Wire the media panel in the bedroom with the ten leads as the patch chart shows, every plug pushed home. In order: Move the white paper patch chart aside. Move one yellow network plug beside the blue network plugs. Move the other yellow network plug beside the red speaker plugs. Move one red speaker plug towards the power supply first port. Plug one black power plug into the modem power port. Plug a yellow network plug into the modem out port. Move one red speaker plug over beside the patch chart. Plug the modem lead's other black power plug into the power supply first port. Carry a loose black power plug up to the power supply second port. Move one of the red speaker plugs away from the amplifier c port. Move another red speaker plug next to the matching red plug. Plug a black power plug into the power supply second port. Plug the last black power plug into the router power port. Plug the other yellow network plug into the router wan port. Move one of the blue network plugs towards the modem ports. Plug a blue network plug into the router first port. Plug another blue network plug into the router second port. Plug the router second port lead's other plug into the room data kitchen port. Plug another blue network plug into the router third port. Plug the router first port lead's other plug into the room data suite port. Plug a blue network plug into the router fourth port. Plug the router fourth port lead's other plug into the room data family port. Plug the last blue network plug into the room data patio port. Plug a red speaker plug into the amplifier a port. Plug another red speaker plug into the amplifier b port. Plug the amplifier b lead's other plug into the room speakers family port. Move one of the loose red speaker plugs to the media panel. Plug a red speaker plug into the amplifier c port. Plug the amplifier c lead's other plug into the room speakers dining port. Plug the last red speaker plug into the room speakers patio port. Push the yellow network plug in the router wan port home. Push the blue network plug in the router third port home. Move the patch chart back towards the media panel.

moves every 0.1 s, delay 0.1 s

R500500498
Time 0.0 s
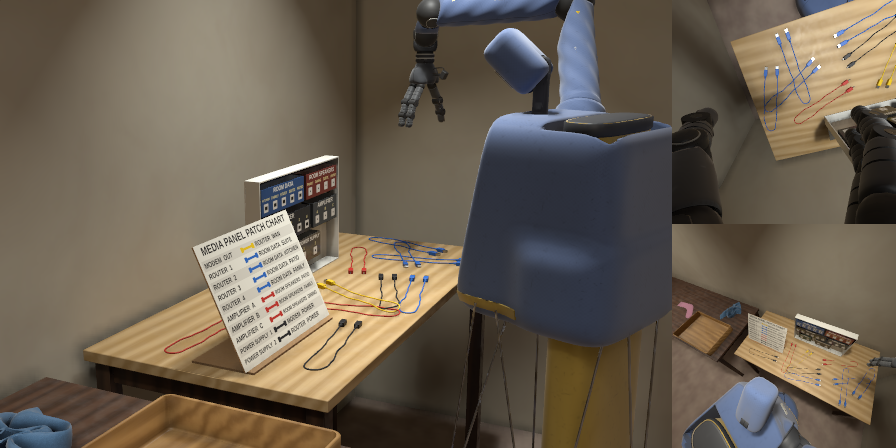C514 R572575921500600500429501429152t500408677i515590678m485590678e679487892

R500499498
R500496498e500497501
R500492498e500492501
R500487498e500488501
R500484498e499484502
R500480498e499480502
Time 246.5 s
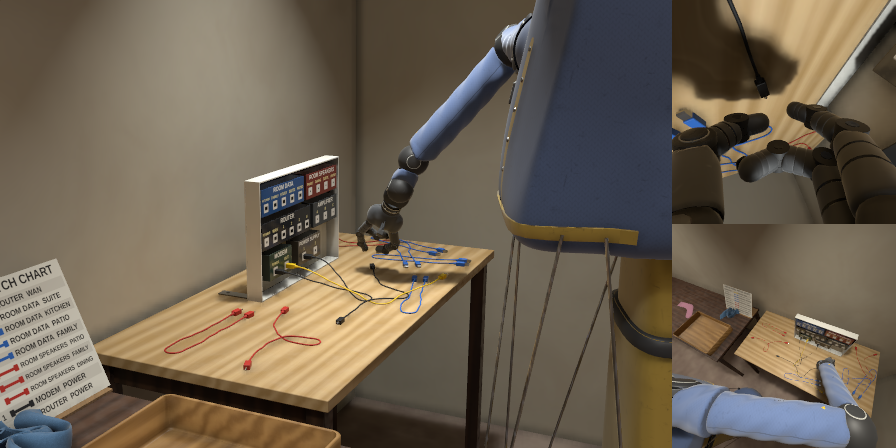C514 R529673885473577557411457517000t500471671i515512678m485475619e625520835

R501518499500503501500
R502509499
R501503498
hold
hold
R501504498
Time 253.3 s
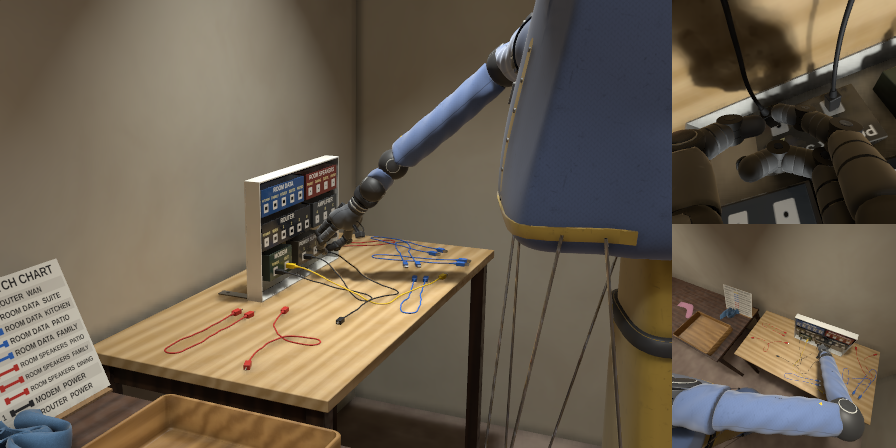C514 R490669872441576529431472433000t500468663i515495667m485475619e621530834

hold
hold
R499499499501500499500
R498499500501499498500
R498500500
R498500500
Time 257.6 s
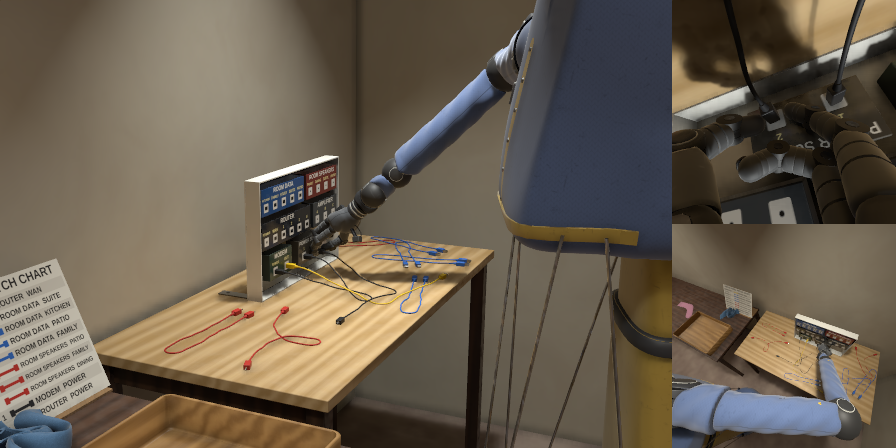C514 R487668874435569532435471430001t500467665i515508676m485475619e621533834

Ri500509505
Ri500513506
R498501501500501501500i500517505
R499501501500502502500i500521505
R501502500499504503500i500523505
R504502498498506503500i500524505
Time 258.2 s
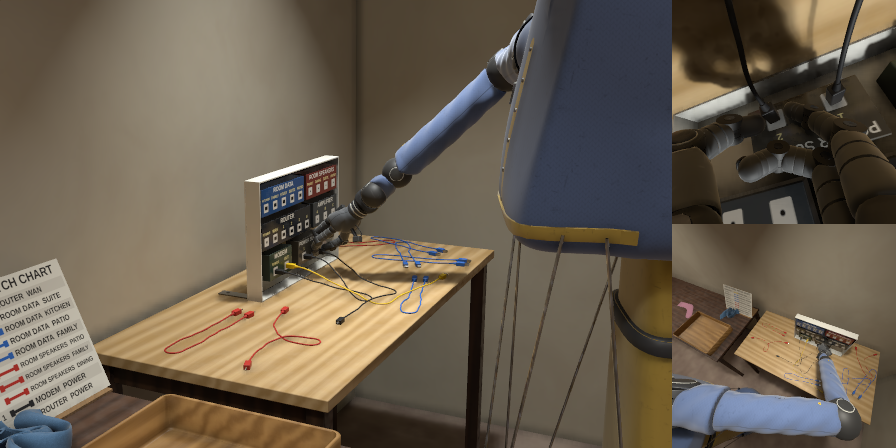C514 R487668874435569532434470431002t500467665i515510677m485475619e621533834

R505502497497507504500
R505501498497507504500i500515504
R505501499497506503500i500504503
R504501499498504502500i500495502
R503501499499503502500
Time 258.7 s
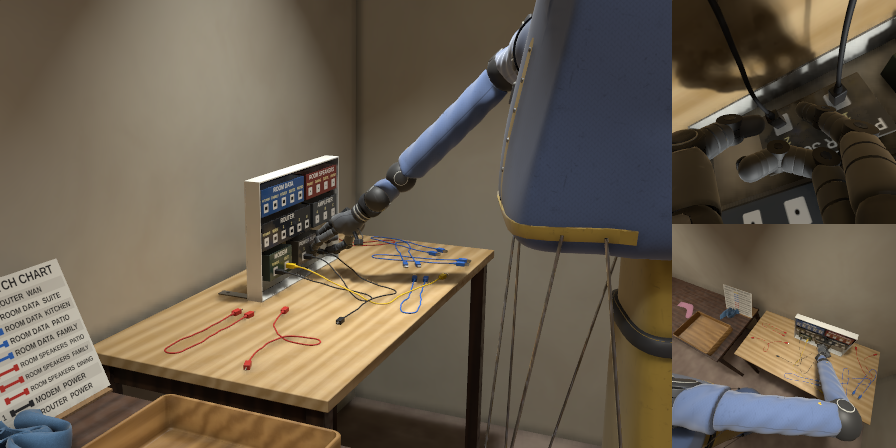C514 R490670873435567536429463440009t500467665i515523681m485475619e622532834

Ri500496500
Ri500498500
Rt500500499
hold
Rt500504504
Rt500505505
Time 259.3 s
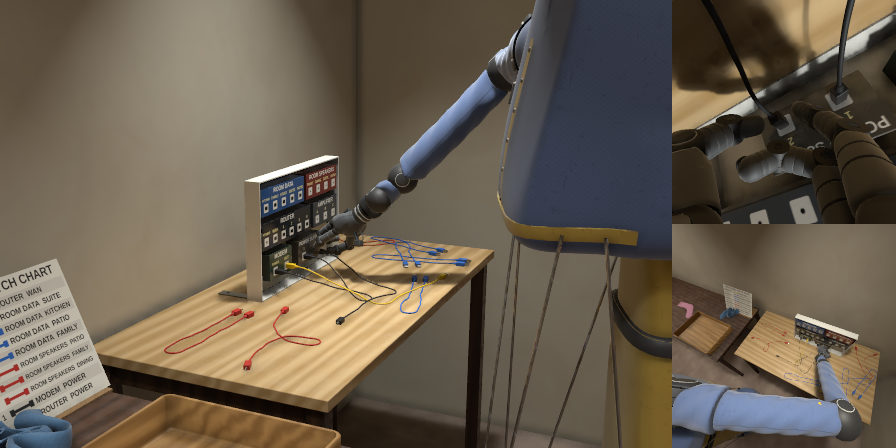C514 R490670874435566537428462442006t500468665i515518682m485475619e622533834

hold
Rt500502502
Rt500500502
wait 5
R501499498
R500499497
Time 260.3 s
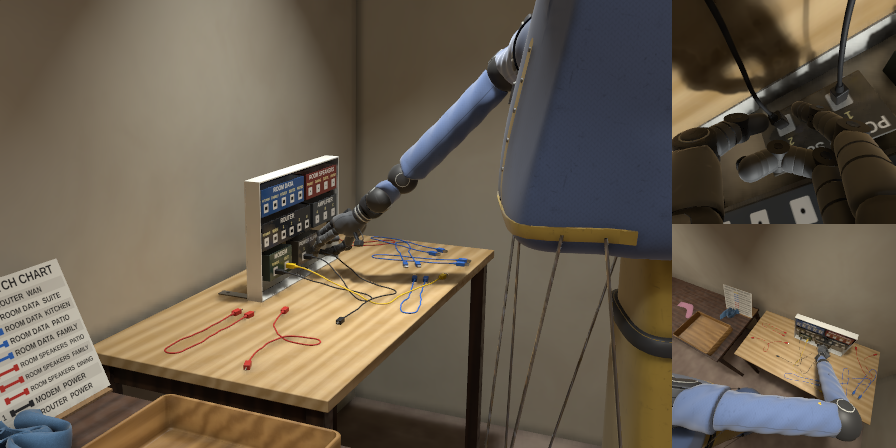C514 R490670873435566537428462442002t500471671i515518682m485475619e622533834

R500499496
R500500497501500500500t500501498
R501500498t500502496
Rt500500496
Rt500500496
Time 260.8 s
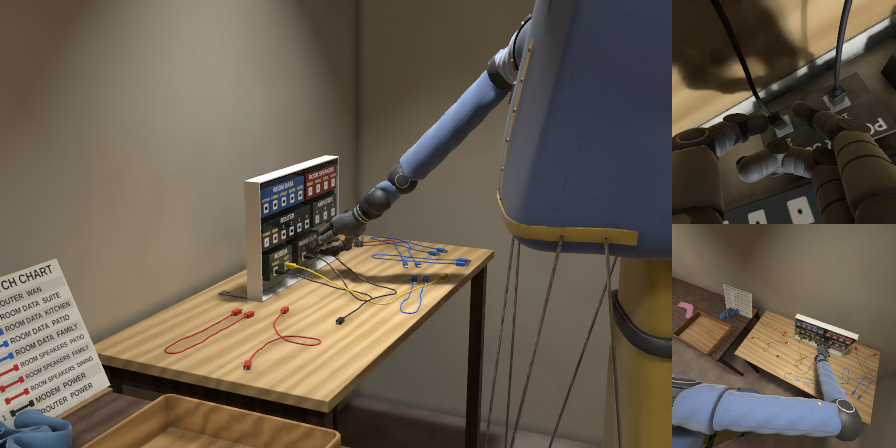C514 R490670873435566537428462442002t500472668i515518682m485475619e622533834

Rt500502495
Rt500500498i500494497
Rt500498503i500480491
Rt500503504i500479490
Rt500505504i500483490
Rt500504502i500488491
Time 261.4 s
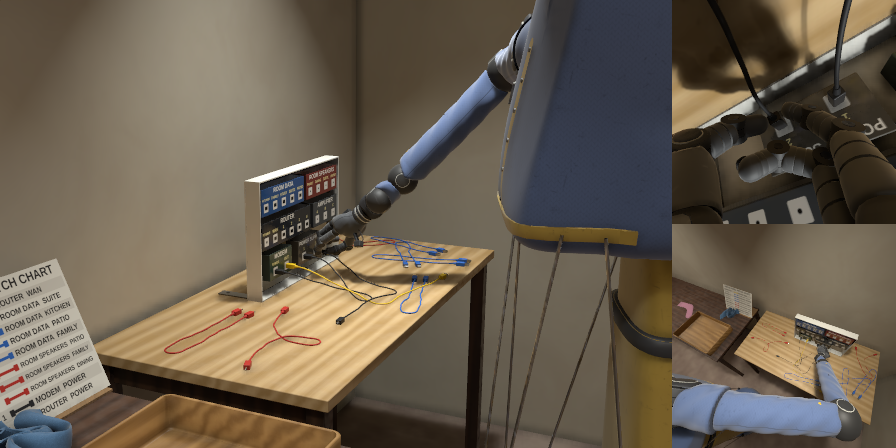C514 R490670873435566537428462442000t500471667i515503675m485475619e622533834

Rt500506499i500485489
Rt500508495i500480486
Rt500508495i500478485
Rt500507495i500478485
Rt500508495
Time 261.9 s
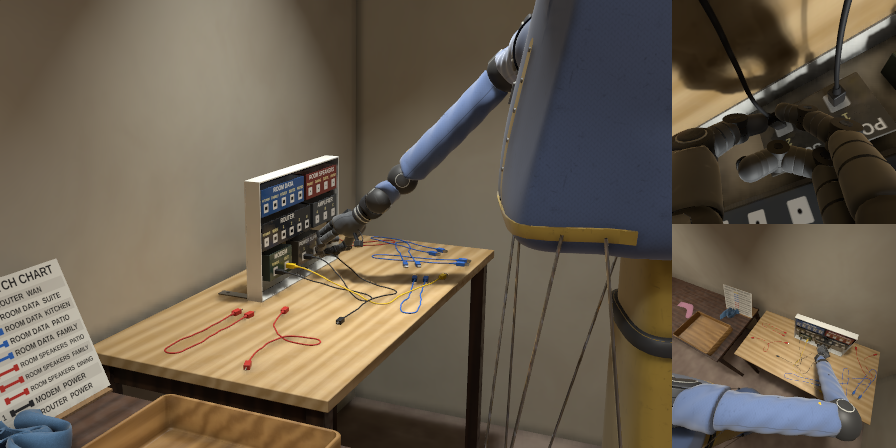C514 R490670873435566537428462442000t500471669i515499671m485475619e622533834

Rt500512494
hold
hold
R500498499500501500500
R499496500
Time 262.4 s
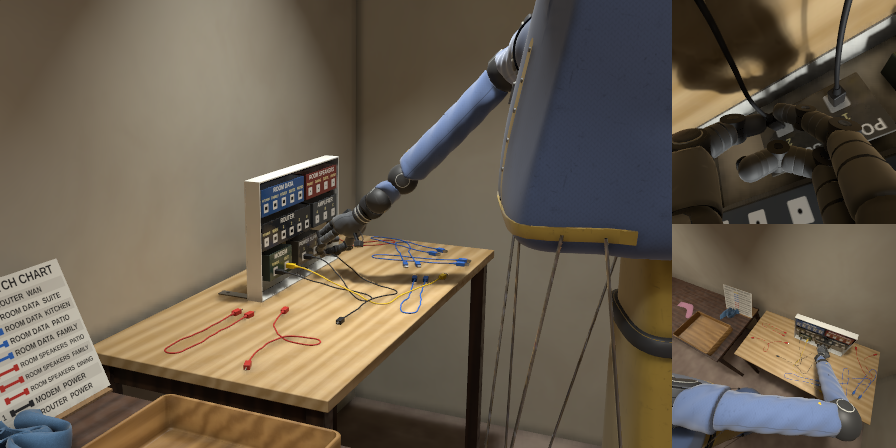C514 R490670873435566537428462442000t500469667i515497670m485475619e622533834

hold
hold
R500499500500500500500
hold
hold
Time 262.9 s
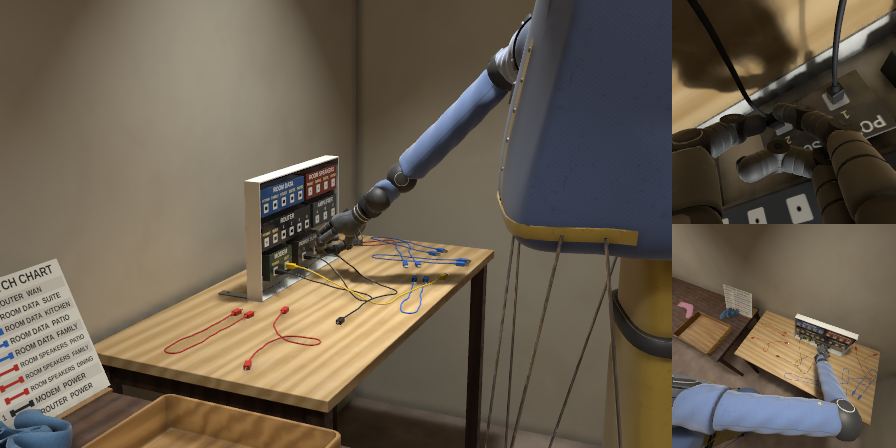C514 R490669873436567538427462442000t500469667i515497670m485475619e622532834

Rt500508502
Rt500519500
hold
Rt500520497
hold
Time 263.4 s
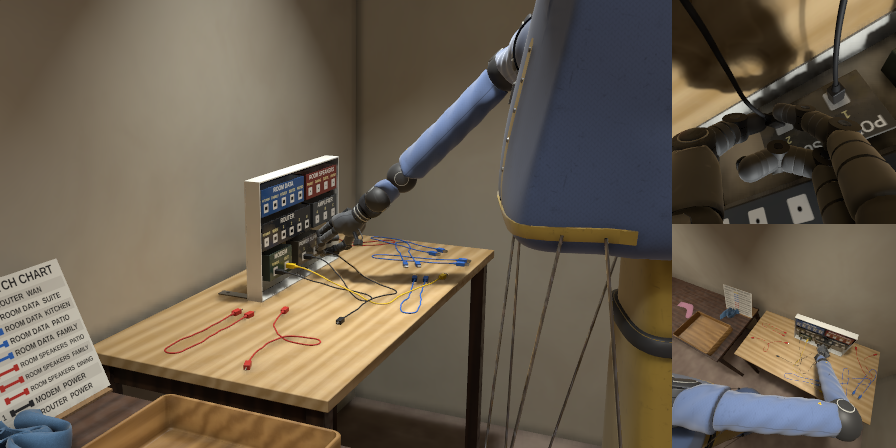C514 R490669873436567538427462442000t500470672i515497670m485475619e622532834

Rt500517495
hold
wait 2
R497499499
R496499500
R495499501
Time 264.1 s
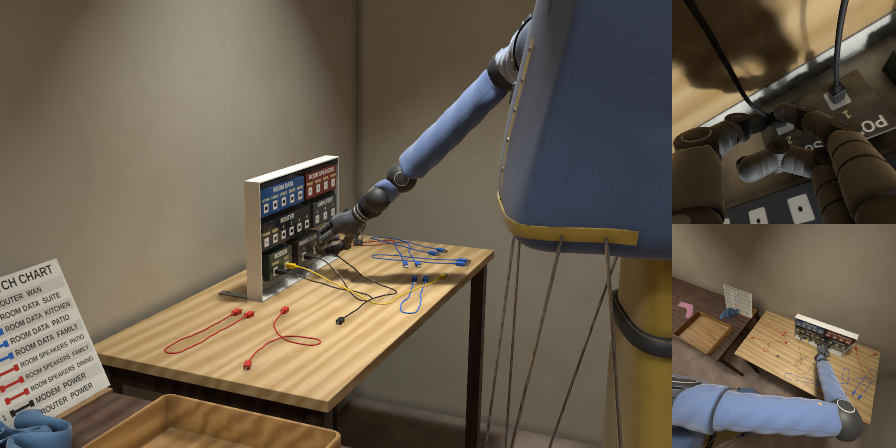C514 R490669873436567538427462443000t500470673i515497670m485475619e622533834

R494499502
R493499502
R492498502
hold
hold
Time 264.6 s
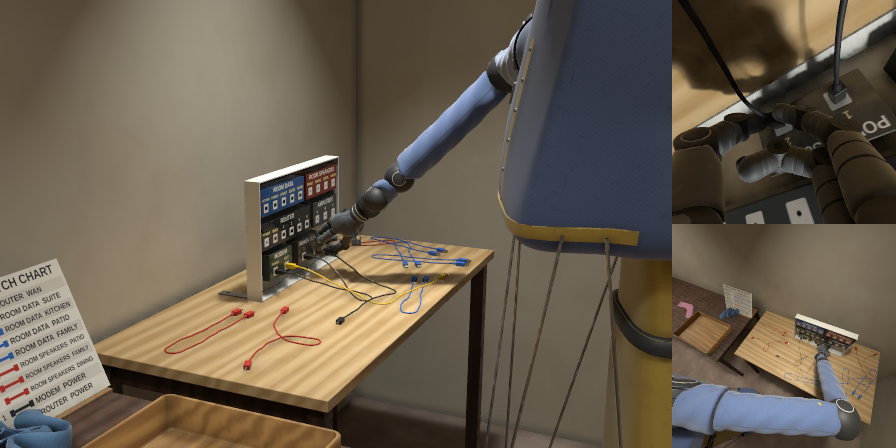C514 R489670874436567538427463443000t500469673i515496668m485475619e621534834

hold
R494499500506499498500
R494500499512499495500
R493500499515500494500
R493499499515500494500
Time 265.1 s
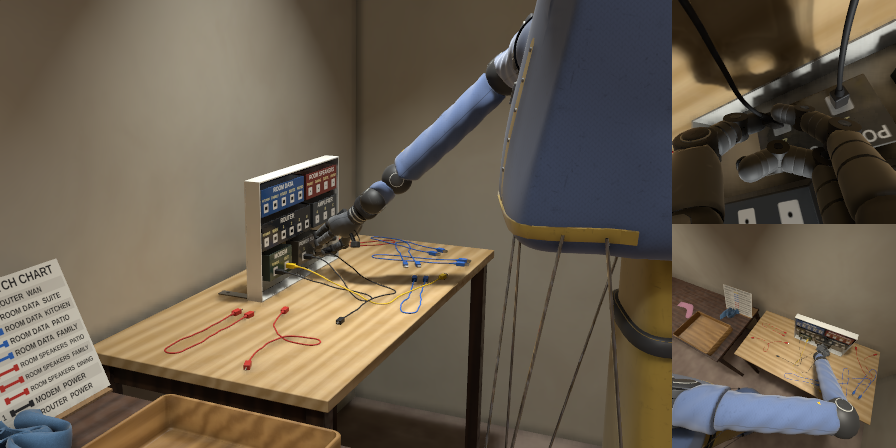C514 R488670873440566546425475438000t500468674i515495667m485475619e620537834

R493499501510500496500
R494499503
R495498504495499504500
R495498504489499507500
R496497504486500508500
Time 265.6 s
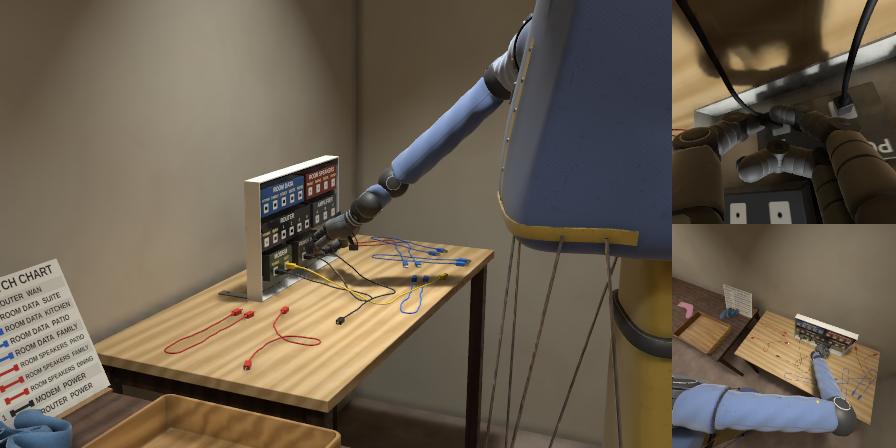C514 R488670874441565548425478438000t500468674i515493666m485475619e619539833

R496496504485500508500
R496496504485499509500
R496496504486499509500
R495496503491499506500
R495497502
